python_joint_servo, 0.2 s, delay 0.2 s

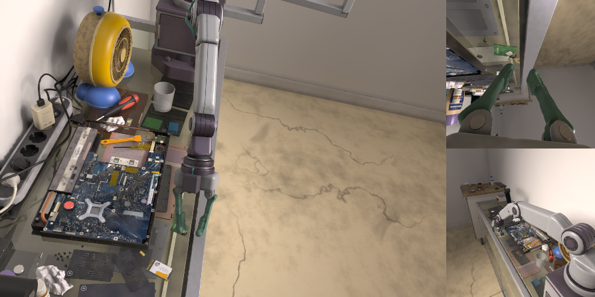R joints -9 87 40 -4 16 -151, 681 105 46, 60 7 -80, 20 95 24, 26. Camera 1096 66 708, -70 10 -70, -6 98 20
arm.servo_j([-0.159, 1.513, 0.697, -0.074, 0.286, -2.636])
arm.gripper.move(0.026)

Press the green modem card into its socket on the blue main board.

arm.servo_j([-0.143, 1.507, 0.669, -0.042, 0.434, -2.666])
